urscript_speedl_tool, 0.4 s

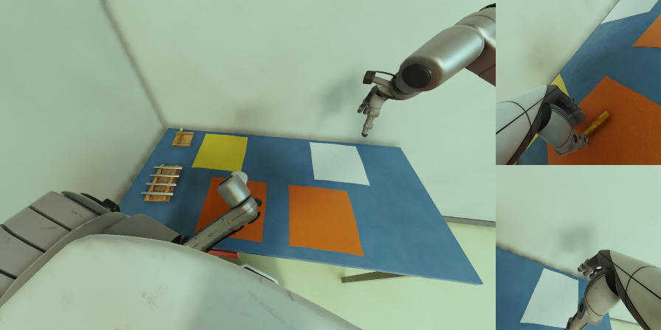R 366 328 435, 0 100 0, 41 0 91, 104, tips 9 -10 133, 25 112 135, 7 113 135, -11 113 131. L -41 629 347, -18 98 4, -22 0 -98, 24, tips 15 -31 134, 25 -70 135, 6 -70 135, -12 -71 131. Base. Head 24 52. Camera 792, 0 79 61, 100 0 0

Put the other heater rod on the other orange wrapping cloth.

speedl(in_tool([0.000, 0.000, 0.000, 0.00, 0.00, 0.00]), a=5) # right
rq_move(0) # right
set_thumb([0.000, 0.000, 0.000]) # right
set_index([0.000, 0.000, 0.000]) # right
set_middle([0.000, 0.000, 0.000]) # right
set_ring([0.000, 0.000, 0.000]) # right
speedl(in_tool([-0.012, -0.001, -0.063, 0.00, 0.00, 0.00]), a=5) # left
rq_move(197) # left
set_thumb([0.000, 0.000, 0.000]) # left
set_index([0.000, 0.000, 0.000]) # left
set_middle([0.000, 0.000, 0.000]) # left
set_ring([0.000, 0.000, 0.000]) # left
set_base([0.000, 0.000, 0.000])
set_head([0.00, 0.00])
